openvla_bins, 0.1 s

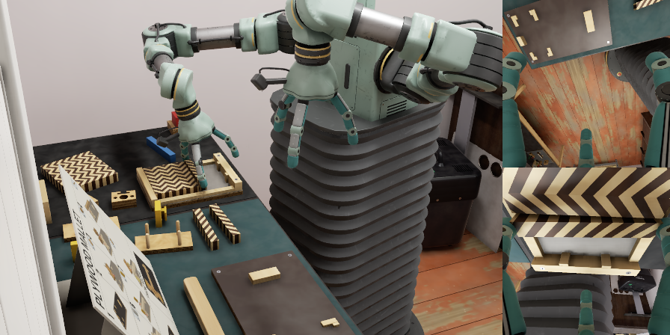R -106 -9 1619, 30 81 51, 12 -56 82, 142, tips 0 -88 143, 76 45 143, -61 35 150. L 102 -48 1125, 0 88 47, -61 -38 70, 142, tips 0 82 147, 71 -41 147, -71 -41 147. Base. Camera 812, 0 -88 -47

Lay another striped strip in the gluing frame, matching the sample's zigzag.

128 130 128 130 128 129 255 128 125 127 131 131 126 128 128 128 128 128 128 128 128 128 255 128 128 128 128 128 128 128 128 128 128 128 128
